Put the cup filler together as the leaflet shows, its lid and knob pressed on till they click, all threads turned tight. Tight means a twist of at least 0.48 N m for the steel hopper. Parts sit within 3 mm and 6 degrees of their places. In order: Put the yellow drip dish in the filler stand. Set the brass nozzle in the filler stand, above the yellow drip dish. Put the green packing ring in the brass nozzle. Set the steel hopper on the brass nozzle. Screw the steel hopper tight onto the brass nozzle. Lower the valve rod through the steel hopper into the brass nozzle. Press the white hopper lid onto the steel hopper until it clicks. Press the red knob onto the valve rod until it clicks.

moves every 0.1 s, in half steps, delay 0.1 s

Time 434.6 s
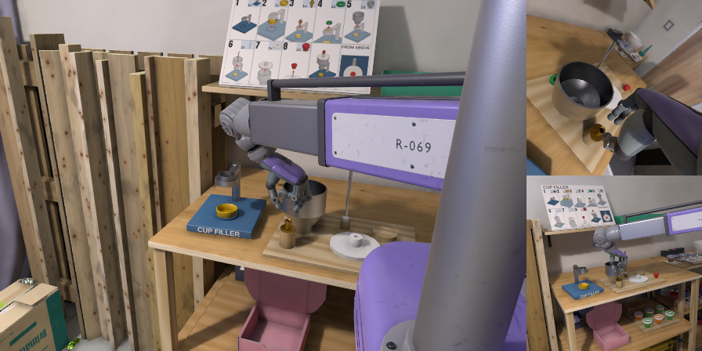C521 R516597453500600500600500492026t515527621i523568623m506569623r491531578l481532570e503542431

R501498498
hold
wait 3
R504508501t500501500i500499500
R506520502t500506499i500496499m500497499r500500497l501500498
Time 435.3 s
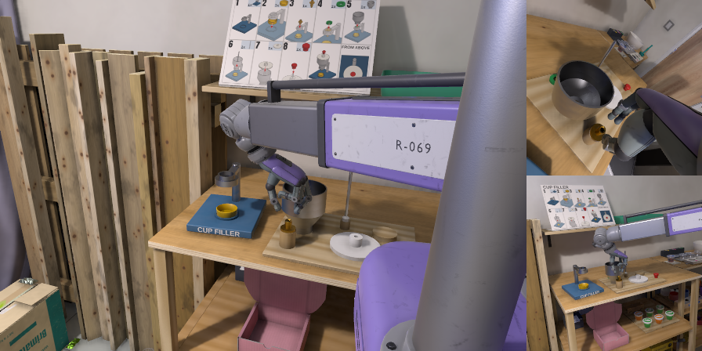C521 R516597453500600500600500492028t515526622i523568623m506569623r491531579l481532571e503543431

R506532502t500501500i500499500m500499500r500500499l501501500
R504536501t500502500i500498500m500499500
R502534501t500505499i500497500m500498500r500499497l501500498
R501526498t500501500i500499500m500498500r500500501l500500501
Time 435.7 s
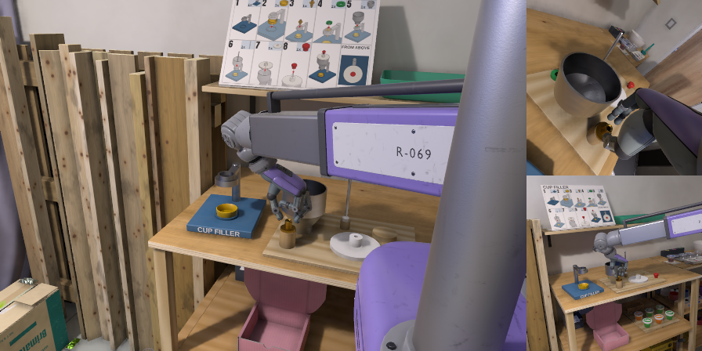C521 R517605454500600500600500492022t515530621i523565623m506567623r491531577l482532569e503549432

R501514498t500503501i500496500m500496501r500500501
R502502499500500500500i500496500m500496501
R502498499t500503500m500495500
Rt500504500i500496499m500494499
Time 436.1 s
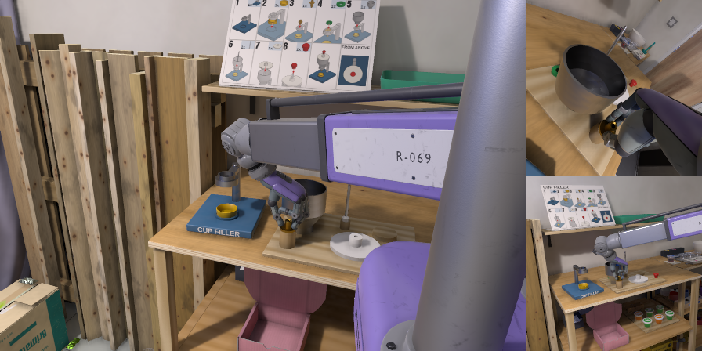C521 R517607454500600500600500492014t515533622i523561623m506562623r491531579l482532570e503551432

Rt500504500i500496499m500494500r500500499
Rt500499500i500501500m500495500
Rt500503498i500501500m500499499
Rt501508497i500499500m500498498r500499496l501500497
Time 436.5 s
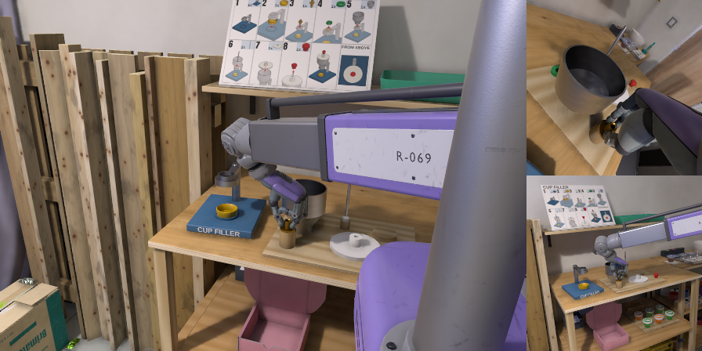C521 R517607454500600500600500492012t515532622i523560622m506559624r491531578l482532570e503551432

Rt500507498i500499500m500500499l502499496
Rt500504499r500499496
Rm500498499r500499496l501499496
Rm500497498r500499496
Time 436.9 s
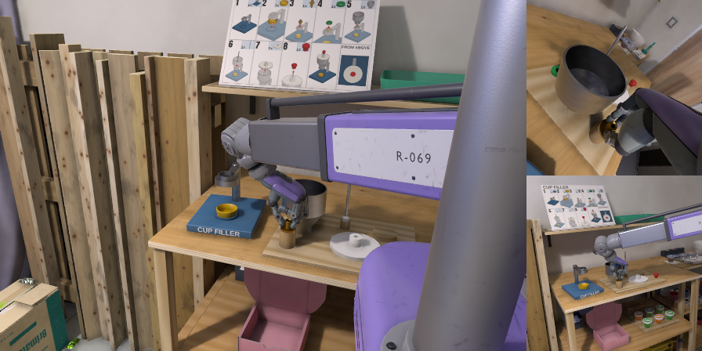C521 R517607454500600500600500492011t516535621i524561623m506560623r492530575l483531566e503551432

Rt500504499i499497499m500496498r500499496
R502490499t500505499r500500496l501500499
R502478499r500500497l501500499
R501458498i500498500r500500497
R501440498t500506498r500500497l501500499
